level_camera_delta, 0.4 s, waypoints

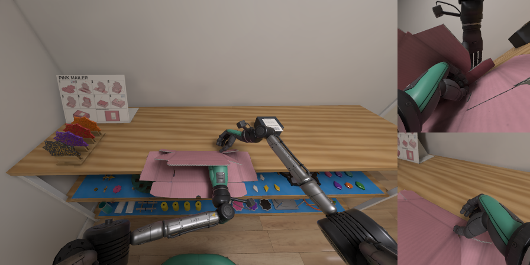R 108 489 447, -58 80 -17, -20 6 98, 35, tips 20 18 125, 21 67 125, 4 68 125, -12 68 122, -27 70 109. L 95 527 372, -2 57 82, 0 82 -57, 5, tips 15 -39 123, 21 -59 125, 4 -58 125, -12 -59 122, -28 -61 109. Base. Head 0 37. Camera 548, 0 67 75, 100 0 0

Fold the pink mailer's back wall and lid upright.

R499500490501500500476t489516497i500500500l500500500 L500501492497501501536t503536503i500500500m500500499r500500500l500500500 B500500500 E500500
